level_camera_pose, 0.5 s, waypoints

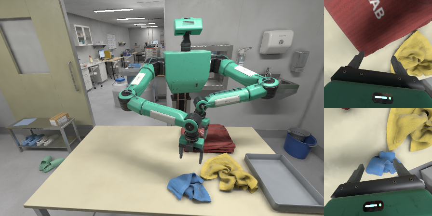R 125 546 570, 1 100 0, 91 -1 -41, 88. L 205 542 766, -1 100 -1, 74 0 -67, 83. Base. Camera 679, -2 42 91, 100 4 0
R531637392501600500591499459088 L551635442499600499574500433083 B500500500

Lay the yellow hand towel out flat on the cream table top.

R539639392500600500594500466076 L568635434500600500560500420066
